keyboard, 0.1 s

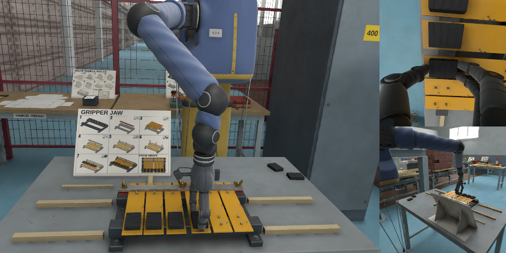R 56 524 774, 0 100 0, -11 0 99, 61, tips 0 -41 176, 15 43 178, -15 43 178. Base. Camera 607, 1 30 95, 100 -5 0

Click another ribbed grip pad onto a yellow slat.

> x15
